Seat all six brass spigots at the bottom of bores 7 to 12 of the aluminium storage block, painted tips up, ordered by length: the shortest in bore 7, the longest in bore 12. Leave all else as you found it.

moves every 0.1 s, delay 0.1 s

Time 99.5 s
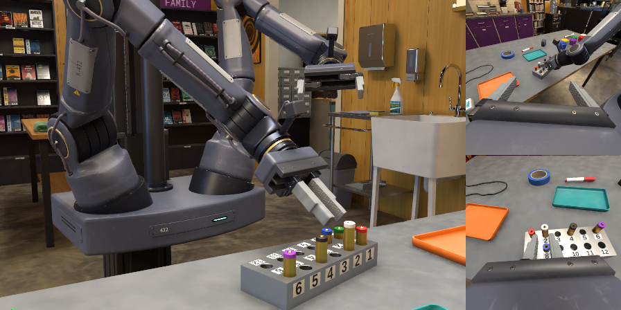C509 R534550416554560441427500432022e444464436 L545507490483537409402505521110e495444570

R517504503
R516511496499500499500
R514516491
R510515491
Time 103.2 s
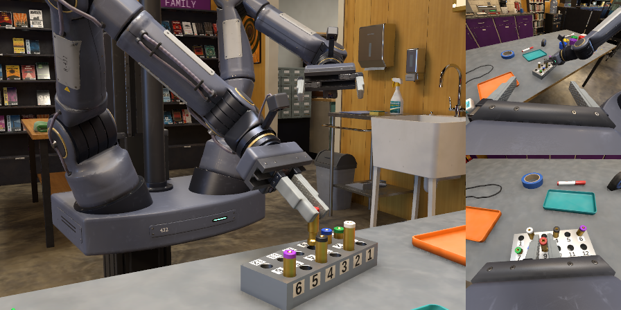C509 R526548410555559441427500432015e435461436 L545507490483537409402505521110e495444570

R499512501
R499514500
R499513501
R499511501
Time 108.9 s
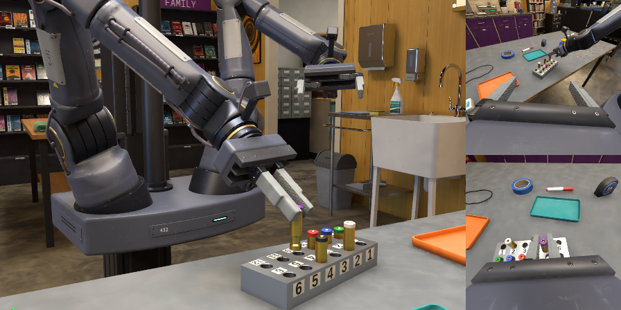C509 R518544398555560441427500432015e426458438 L545507490483537409402505521110e495444570

R503506512
R500505504
hold
R499500500
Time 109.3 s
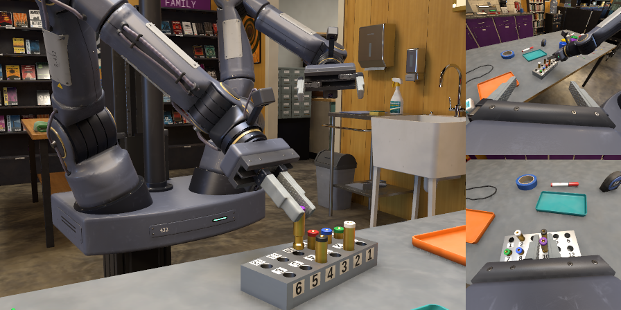C509 R520546404554560441427500432015e429459437 L545507490483537409402505521110e495444570

hold
hold
hold
R499501500
R500504500
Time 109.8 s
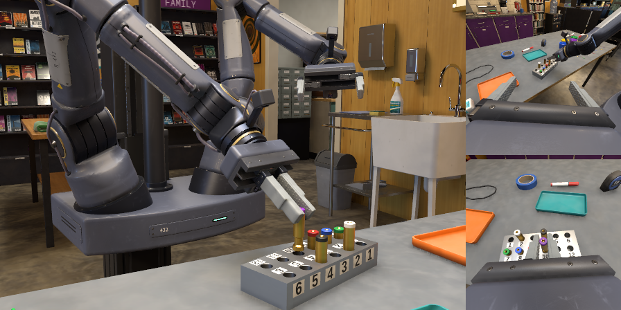C509 R520546404555560441427500432015e429459437 L545507490483537409402505521110e495444570

R500509500
R499512501
R499514501
R499513501
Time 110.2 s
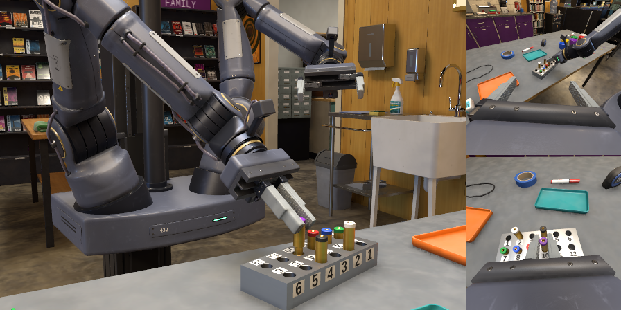C509 R520550404555560441427500432015e431461435 L545507490483537409402505521110e495444570

R499511501
R499508501
R499505501
hold
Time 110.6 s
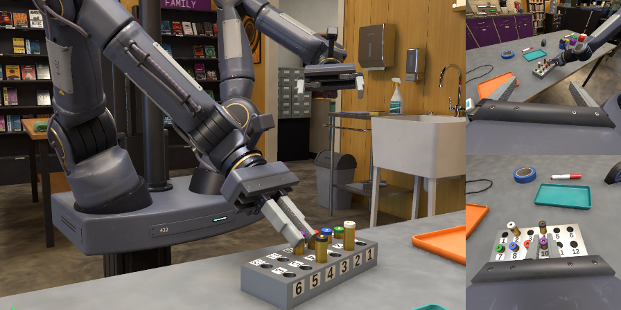C509 R520555404555560441427500432015e433464432 L545507490483537409402505521110e495444570

hold
R499500501500500500510
R499499501500500500507
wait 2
R499498501
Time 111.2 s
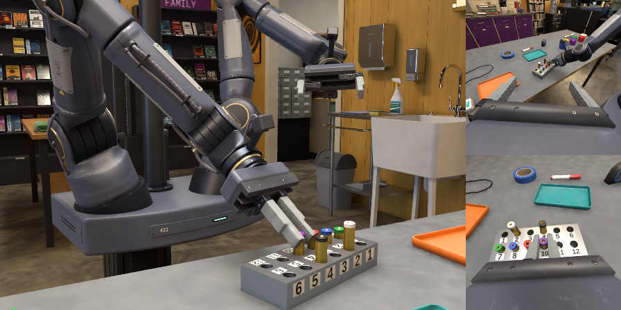C509 R520555404555559441427500432015e433464432 L545507490483537409402505521110e495444570

R500497500
R502497497
R504497494
R507496492
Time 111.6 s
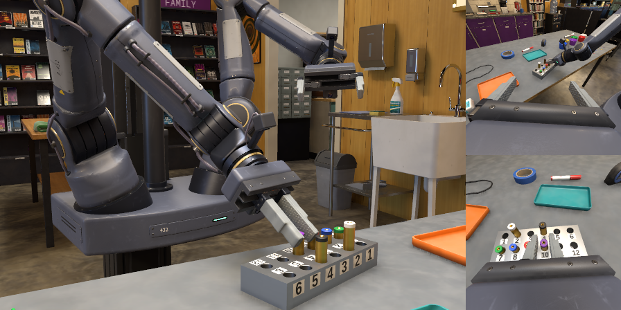C509 R520554403555560441427500432022e433464432 L545507490483537409402505521110e495444570

R508494491
R508496491
R508498491
R508501492
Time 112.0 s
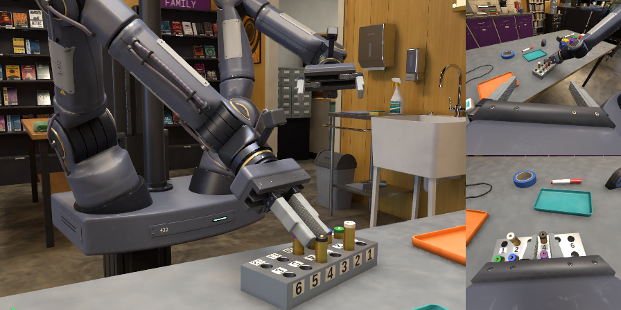C509 R523553400555560441427500432022e434464432 L545507490483537409402505521110e495444570

R506502494
R503502496
hold
hold
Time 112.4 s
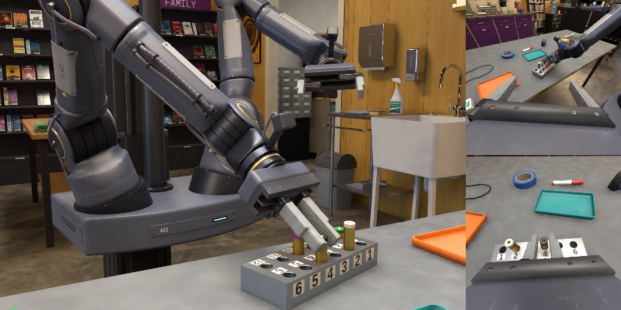C509 R526554397555560441427500432022e436466431 L545507490483537409402505521110e495444571

hold
R499499501500500500478
hold
hold
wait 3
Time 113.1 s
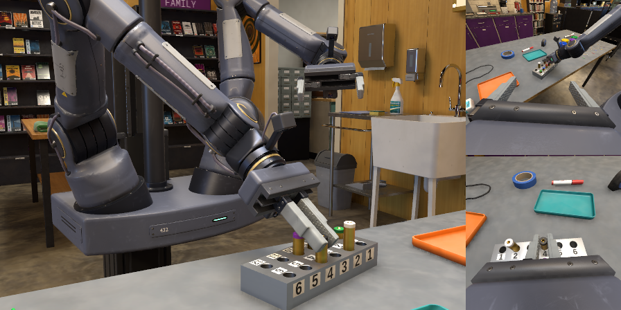C509 R526554397555560441427500432015e436466431 L545507490483537409402505521110e495444571

R499498500
R499495500
R499489500
R499483501
R499478501
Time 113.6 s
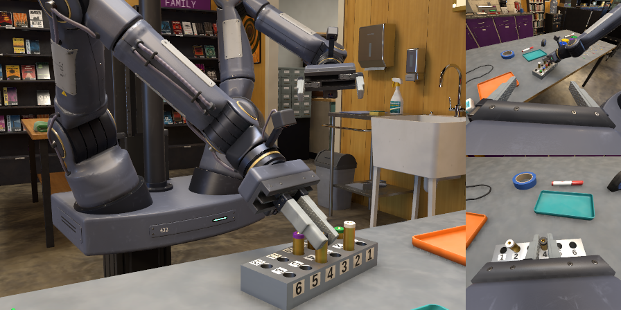C509 R526552397555560441427500432015e436465432 L545507490483537409402505521110e495444570

R499476501
R493480501
R481488503
R471496504
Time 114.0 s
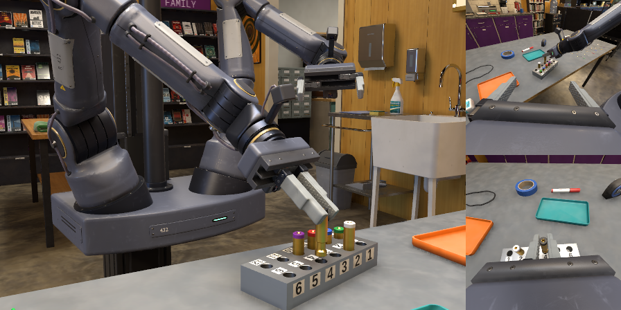C509 R525544397555560441427500432015e432460436 L545507490483537409402505521110e495444571

R468500504
R476504504
R487506502
R497505501
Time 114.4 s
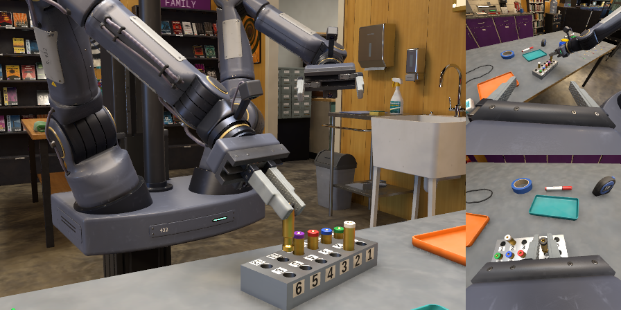C509 R514544398555560441427500432015e423457439 L545507490483537409402505521110e495444570

hold
hold
hold
R499502501
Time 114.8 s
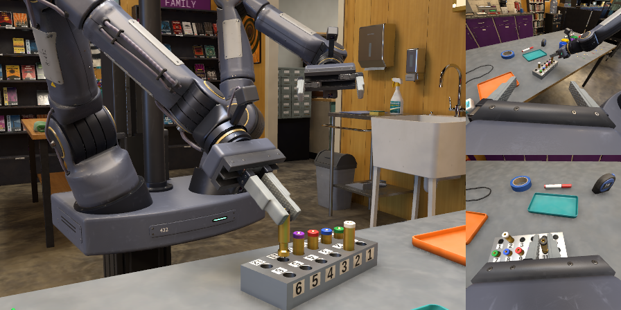C509 R514545398555560441427500432015e424458438 L545507490483537409402505521110e495444570

R498506501
R498509501
R499511501
R499514501
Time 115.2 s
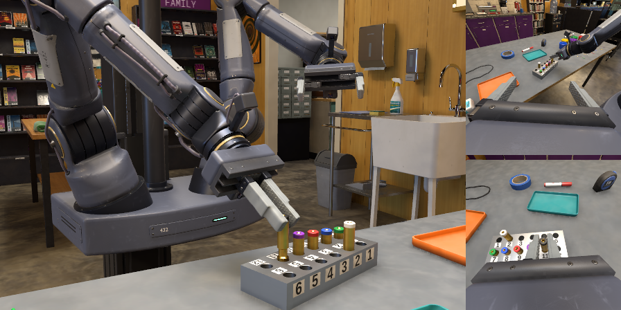C509 R513548399555559441427500432015e424459436 L545507490483537409402505521110e495444570

R499514501
R499511500
R499508501
R499504501
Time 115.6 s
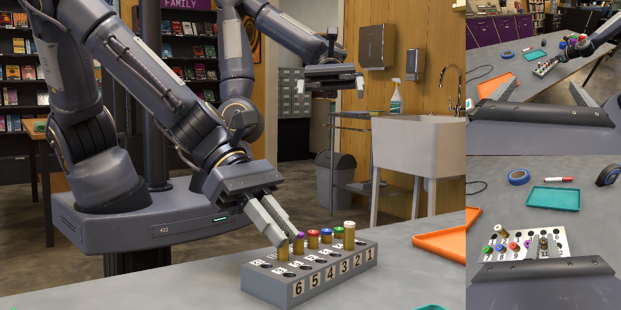C509 R513554398555560441427500432015e426462432 L545507490483537409402505521110e495444570

hold
hold
R499500500500500500510
R499500500500500501507
R499499500
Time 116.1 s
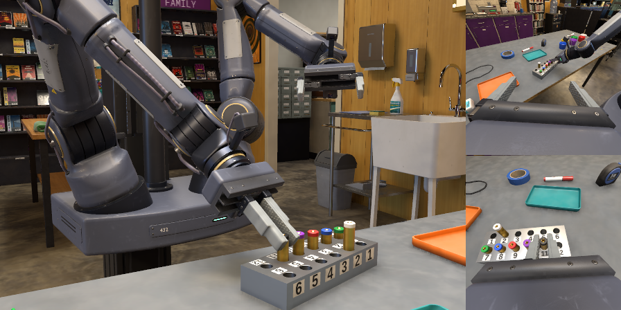C509 R513554399555559441427500432015e426463432 L545507490483537409402505521110e495444570

R499499501500500500500
R499498501
R500496500
R502492498
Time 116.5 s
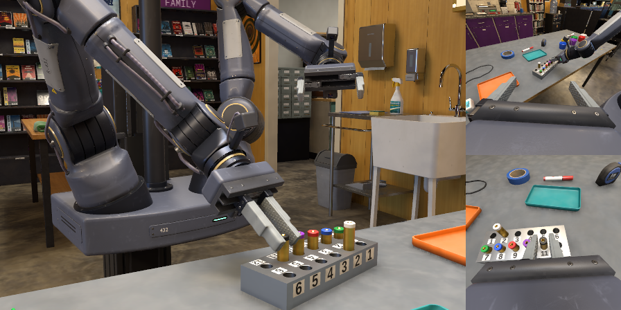C509 R513554398555560441427500432022e426463432 L545507490483537409402505521110e495444570

R504488497
R506483498
R509482501
R516485510
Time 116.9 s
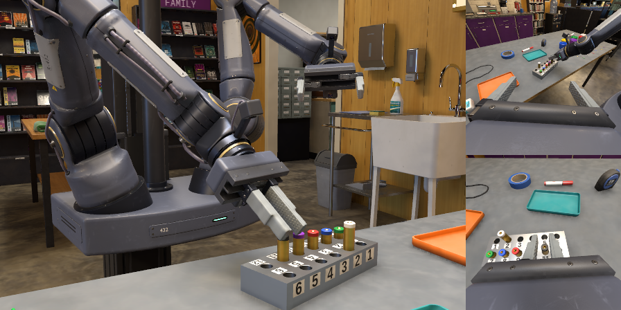C509 R515549397555560441427500432022e426461434 L545507490483537409402505521110e495444570

R523490519
R528496525
R530499526
R528504523
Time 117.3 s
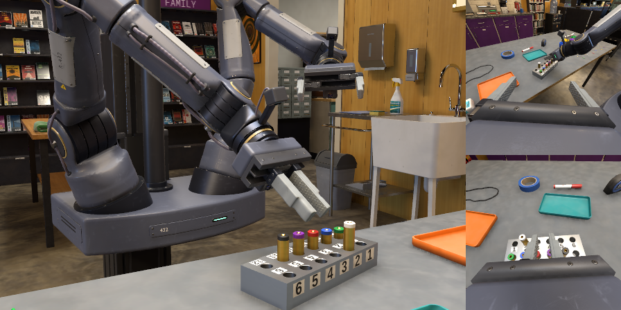C509 R526546405555560441427500432022e432460437 L545507490483537409402505521110e495444570

R526507518
R521512507
R514513497
R509512493
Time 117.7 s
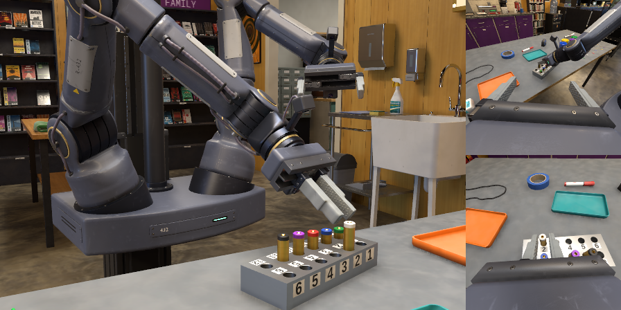C509 R536550410554560441427500432022e443464437 L545507490483537409402505521110e495444570

R505508494
R502505496
hold
hold
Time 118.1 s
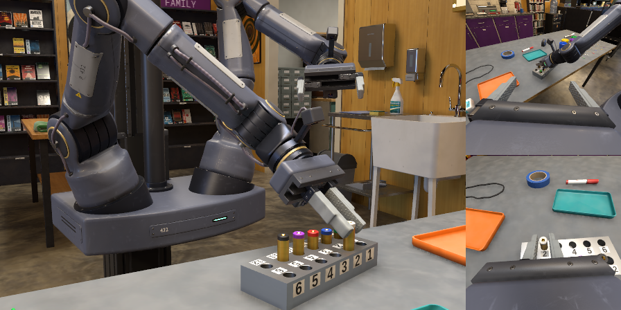C509 R538553408554560441427500432022e447467435 L545507490483537409402505521110e495444570

hold
hold
R499499501500500500478
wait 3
R499499500
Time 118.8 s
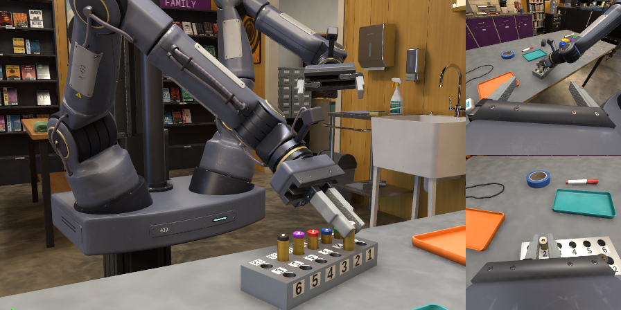C509 R538553408554560441427500432016e447467435 L545507490483537409402505521110e495444570

hold
R499498500
R499496500
R499493500
R499486500
R500480500
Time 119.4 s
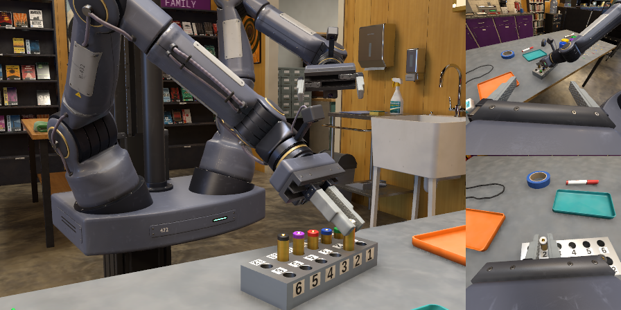C509 R538552408555560441427500432015e446467435 L545507490483537409402505521110e495444571

R499477500
R498478499
R490483493
R482489486
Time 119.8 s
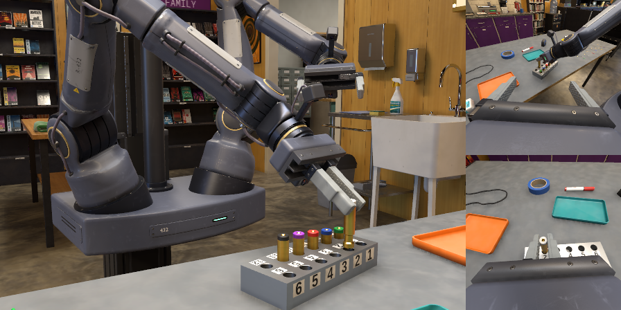C509 R538543408554560441427500432015e443462438 L545507490483537409402505521110e495444571

R473494479
R469496477
R467499477
R466500478
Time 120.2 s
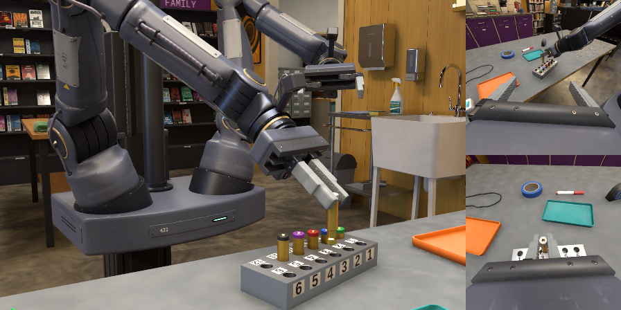C509 R529541400555560441427500432015e433459438 L545507490483537409402505521110e495444570

R464502482
R466502489
R468502496
R473503502
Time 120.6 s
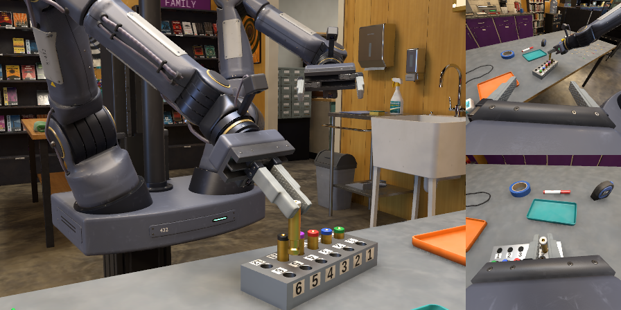C509 R515541392555560441427500432015e422457438 L545507490483537409402505521110e495444570

R484505503
R494506502
R499504501
hold
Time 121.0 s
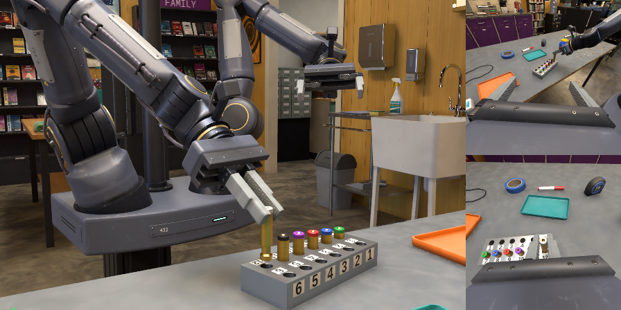C509 R507543393555560441427500432015e418457439 L545507490483537409402505521110e495444570

hold
R500502501
R500506501
R500510500
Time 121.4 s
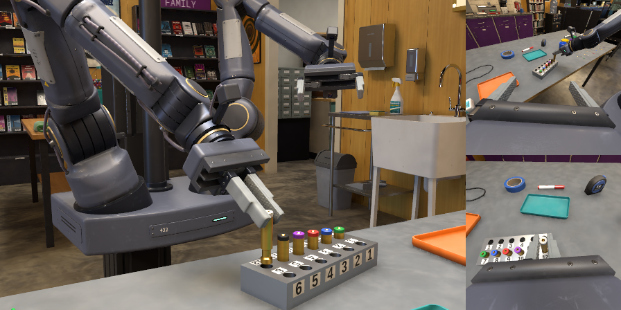C509 R507545393554560441427500432015e418457438 L545507490483537409402505521110e495444570

R499511500
R499513501
R499513501
R499512501
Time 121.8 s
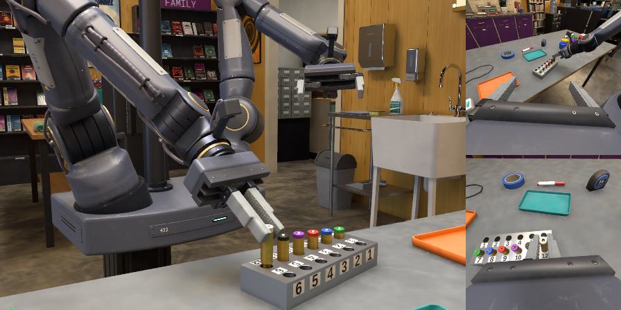C509 R507550393554560441427500432015e419460434 L545507490483537409402505521110e495444570

R499508501
R499504501
hold
hold
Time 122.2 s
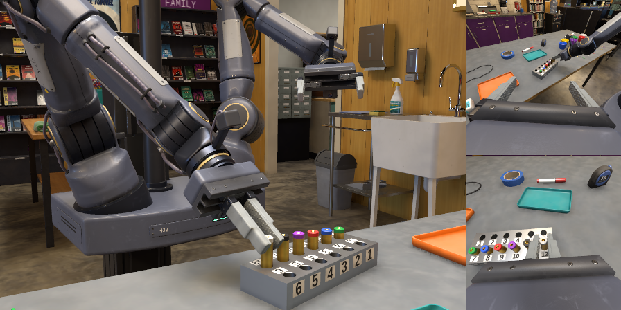C509 R507553393555559441427500432015e420463431 L545507490483537409402505521110e495444570

R499501500500500500510
R499500500500500500509
hold
hold
R499499500
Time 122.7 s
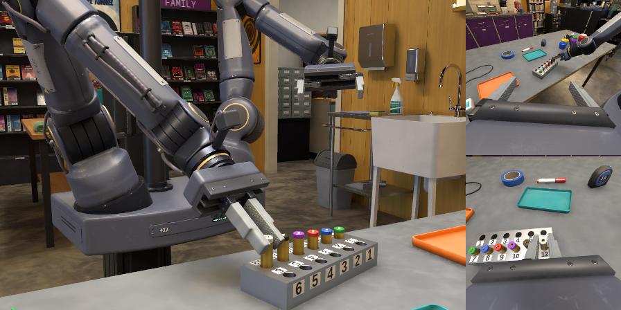C509 R507553393555559441427500432024e420463431 L545507490483537409402505521110e495444570

R499496501
R498492503
R496487506
R490477512
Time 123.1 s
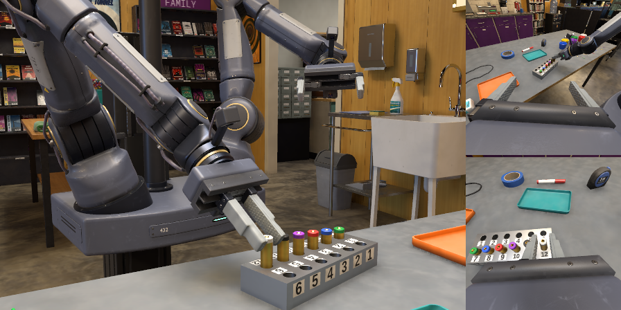C509 R507551393555559441427500432024e419462432 L545507490483537409402505521110e495444570

R484467518
R478461525
R475463527
R477470525
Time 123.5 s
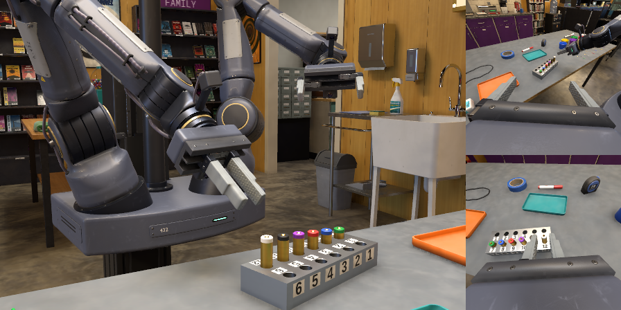C509 R500538401555559441427500432024e412453445 L545507490483537409402505521110e495444570

R482479519
R491490510
R497497503
hold
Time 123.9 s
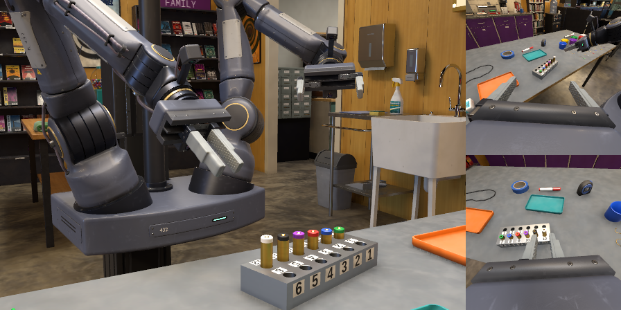C509 R494530408555559441427500432024e403447459 L545507490483537409402505521110e495444570

hold
hold
hold
hold
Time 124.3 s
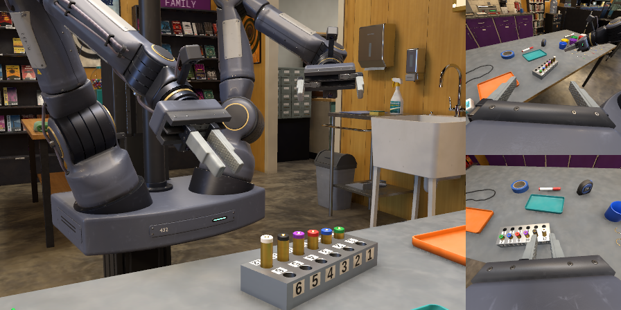C509 R494530407555559441427500432024e403447459 L545507490483537409402505521110e495444570

hold
hold
hold
hold
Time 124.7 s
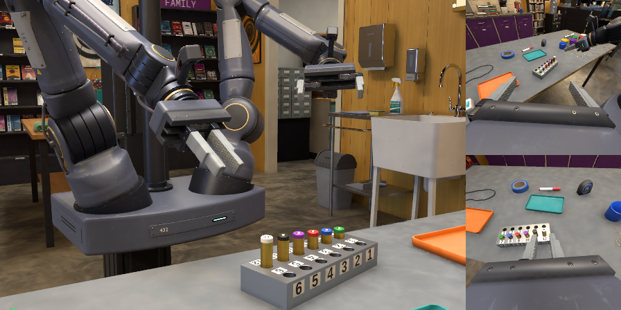C509 R494530407555559441427500432024e403447459 L545507490483537409402505521110e495444570

done
